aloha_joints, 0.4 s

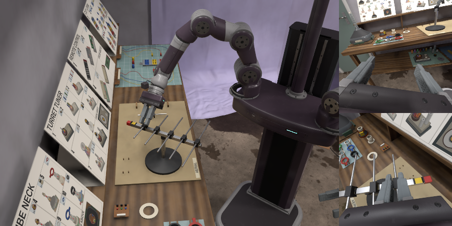R joints 55 18 41 93 88 44 38, 432 -451 202, 74 14 -66, 19 -98 0, 15. L joints 68 63 18 111 -112 -73 147, 314 293 114, 67 -71 -22, -73 -59 -35, 94. Torso joints 709. Base. Camera 1255 293 1075, -64 -48 -60, -60 80 1
[1.195, 1.096, 0.319, 1.934, -1.955, -1.269, 2.574, 1.00, 0.960, 0.319, 0.714, 1.631, 1.529, 0.760, 0.655, 0.16, 0.709, 0.000, 0.000, 0.000]

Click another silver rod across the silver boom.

[1.195, 1.096, 0.319, 1.934, -1.955, -1.269, 2.574, 1.00, 0.958, 0.319, 0.713, 1.631, 1.530, 0.758, 0.656, 0.31, 0.709, 0.000, 0.000, 0.000]
